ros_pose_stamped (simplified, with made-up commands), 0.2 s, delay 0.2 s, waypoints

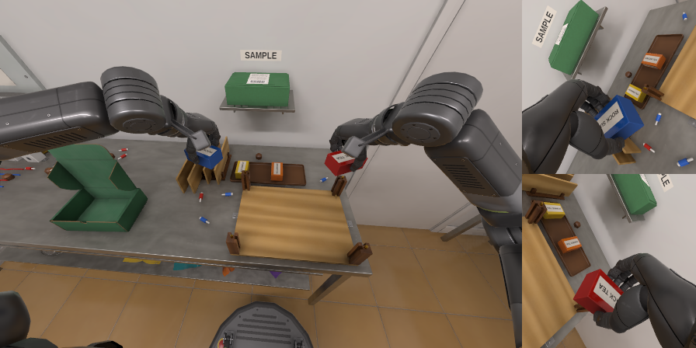R 452 -187 292, 17 -19 -97, 90 44 7, 47, tips 15 15 125, 21 77 125, 4 77 125, -12 77 122, -28 74 109. L 452 183 293, 17 19 -97, -90 43 -7, 47, tips 15 -15 124, 21 -77 126, 4 -77 125, -12 -77 122, -28 -73 109. Base. Head 4 43. Camera 94 2 586, 70 6 -71, 7 -100 -1
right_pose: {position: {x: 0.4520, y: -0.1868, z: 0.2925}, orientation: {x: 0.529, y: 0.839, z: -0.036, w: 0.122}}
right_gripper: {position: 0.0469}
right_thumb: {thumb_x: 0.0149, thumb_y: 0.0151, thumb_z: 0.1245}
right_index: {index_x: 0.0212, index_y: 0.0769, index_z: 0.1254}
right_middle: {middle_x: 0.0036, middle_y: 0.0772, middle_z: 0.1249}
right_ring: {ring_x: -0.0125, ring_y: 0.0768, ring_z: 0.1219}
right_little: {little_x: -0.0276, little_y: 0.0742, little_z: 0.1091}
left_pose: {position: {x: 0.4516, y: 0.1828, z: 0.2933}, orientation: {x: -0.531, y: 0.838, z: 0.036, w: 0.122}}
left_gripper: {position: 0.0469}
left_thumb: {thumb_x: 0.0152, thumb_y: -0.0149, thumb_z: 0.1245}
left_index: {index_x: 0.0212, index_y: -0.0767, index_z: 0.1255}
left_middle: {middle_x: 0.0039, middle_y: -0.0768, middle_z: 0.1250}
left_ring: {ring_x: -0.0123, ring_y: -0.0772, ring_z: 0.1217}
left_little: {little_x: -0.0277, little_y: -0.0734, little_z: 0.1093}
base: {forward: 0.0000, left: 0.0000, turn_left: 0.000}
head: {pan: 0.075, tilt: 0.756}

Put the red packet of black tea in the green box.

right_pose: {position: {x: 0.4520, y: -0.1849, z: 0.2930}, orientation: {x: 0.532, y: 0.837, z: -0.038, w: 0.122}}
right_gripper: {position: 0.0319}
right_thumb: {thumb_x: 0.0144, thumb_y: 0.0302, thumb_z: 0.1225}
right_index: {index_x: 0.0210, index_y: 0.0689, index_z: 0.1244}
right_middle: {middle_x: 0.0037, middle_y: 0.0734, middle_z: 0.1242}
right_ring: {ring_x: -0.0127, ring_y: 0.0736, ring_z: 0.1219}
right_little: {little_x: -0.0276, little_y: 0.0741, little_z: 0.1091}
left_pose: {position: {x: 0.4516, y: 0.1846, z: 0.2933}, orientation: {x: -0.531, y: 0.838, z: 0.034, w: 0.121}}
left_gripper: {position: 0.0330}
left_thumb: {thumb_x: 0.0142, thumb_y: -0.0299, thumb_z: 0.1225}
left_index: {index_x: 0.0210, index_y: -0.0687, index_z: 0.1245}
left_middle: {middle_x: 0.0049, middle_y: -0.0728, middle_z: 0.1250}
left_ring: {ring_x: -0.0122, ring_y: -0.0757, ring_z: 0.1215}
left_little: {little_x: -0.0277, little_y: -0.0732, little_z: 0.1093}
base: {forward: -0.0063, left: 0.0676, turn_left: 0.003}
